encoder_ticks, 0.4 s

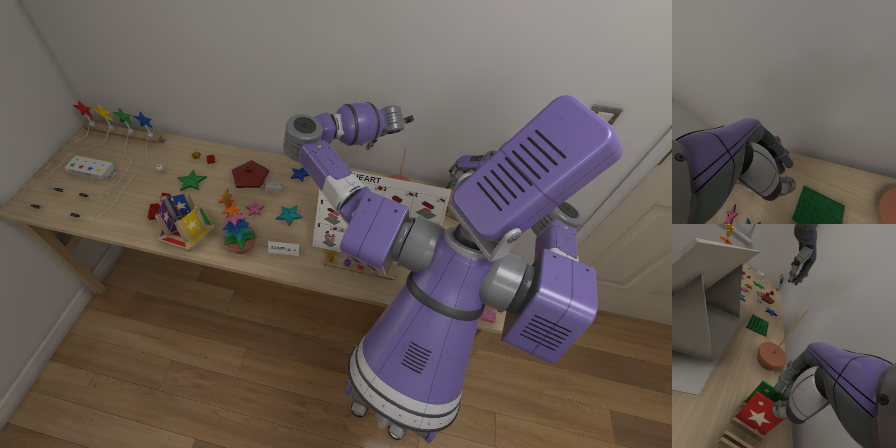R joints 100 4 -78 43 107 -60 -59, 601 88 892, 0 9 -100, 7 99 9, 12, tips 15 33 125, 23 60 126, 7 60 126, -10 40 66. L joints 140 69 -120 110 55 -90 105, 505 420 1001, 3 6 -100, -45 -89 -7, 12, tips 15 -33 124, 23 -60 125, 7 -61 125, -10 -40 66. Torso joints 430. Base. Camera -445 39 1909, 53 27 -80, 48 -88 2
3183,2099,1156,2542,3265,1369,1376,12,15,33,125,23,60,126,7,60,126,-10,40,66,3643,2829,678,3294,2677,1029,3244,12,15,-33,124,23,-60,125,7,-61,125,-10,-40,66,430,0,0,2048

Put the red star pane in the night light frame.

3176,2096,1157,2536,3262,1374,1369,12,15,33,125,23,60,126,7,61,126,-10,41,65,3643,2829,678,3294,2677,1029,3244,12,15,-33,124,23,-60,125,7,-61,125,-10,-40,66,430,0,0,2048
